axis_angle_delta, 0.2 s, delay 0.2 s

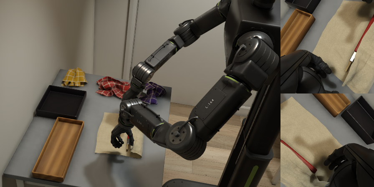R 425 -57 79, -38 -3 -92, 92 7 -38, 45, tips 12 10 105, 18 68 106, 3 68 105, -11 69 102, -23 70 92. L 421 146 81, -42 11 -90, -86 26 43, 35, tips 12 -16 105, 18 -63 106, 3 -64 106, -11 -64 102, -23 -65 92. Base. Camera 336 1093 1111, 5 -78 -63, -98 -15 11

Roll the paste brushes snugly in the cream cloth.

right position: -1.5 1.5 0.7; rotation: 0.07 -1.00 0.00 12.1; gripper: 6.1; thumb: 0.0 -0.7 0.0; index: 0.0 0.7 0.0; middle: 0.0 0.7 0.0; ring: 0.0 0.7 0.0; little: 0.0 0.6 0.0
left position: -1.2 3.1 1.5; rotation: -0.19 -0.78 -0.60 12.8; gripper: 3.9; thumb: 0.1 0.2 0.0; index: 0.0 -0.2 0.0; middle: 0.0 -0.2 0.0; ring: 0.0 -0.2 0.0; little: 0.0 -0.2 0.0
